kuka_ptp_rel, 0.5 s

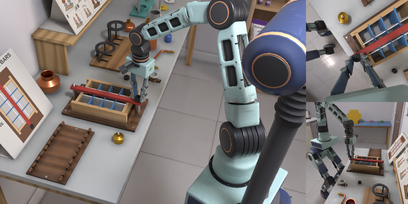R joints 39 32 33 103 -21 52 -91, 503 -117 874, 0 0 -100, 100 8 0, 26. Torso joints 277. Base. Camera -145 747 1807, 41 -62 -67, -80 -60 6

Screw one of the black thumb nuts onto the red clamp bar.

PTP_REL {A1 -10.71, A2 -2.64, A3 -14.24, A4 0.27, A5 9.36, A6 -1.87, A7 52.01}
GRIP(0.1)
